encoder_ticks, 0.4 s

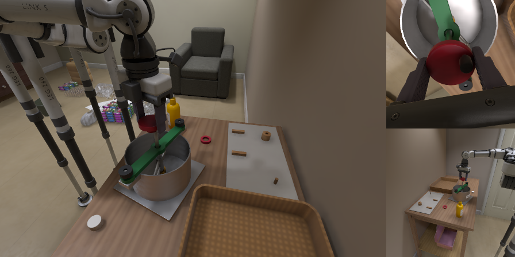R joints 82 106 -86 117 107 -86 129, 634 -160 217, -1 0 -100, 100 -7 -1, 56. Torso joints 622. Base. Camera 901 -421 463, -40 70 -59, 87 50 0
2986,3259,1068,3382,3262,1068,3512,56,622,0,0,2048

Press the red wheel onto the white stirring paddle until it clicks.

2977,3259,1067,3391,3260,1071,3531,46,622,0,0,2048
